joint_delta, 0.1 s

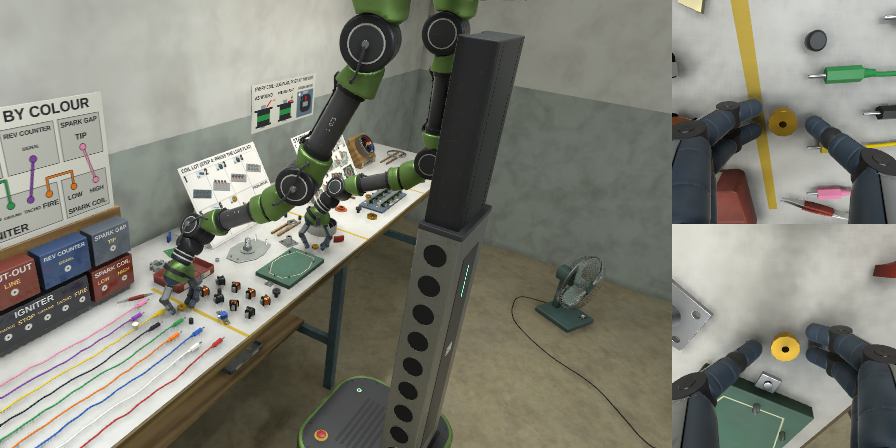R joints -10 -10 77 32 -35 130, 406 -130 17, 0 0 -100, -79 -62 0, 38, tips 0 -28 145, 12 27 146, -12 27 146. L joints 18 16 46 -46 -53 -89, 493 423 17, 0 -1 -100, 12 99 -1, 38, tips 0 28 145, 12 -27 147, -12 -27 146. Torso joints 844. Base. Camera -458 1239 914, 45 -78 -45, -84 -53 9

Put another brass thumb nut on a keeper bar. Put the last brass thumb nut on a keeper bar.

R500500500500500500489t500507500i500493500m500493500 L500500501500501497489t500493500i500508500m500507500 B500500500
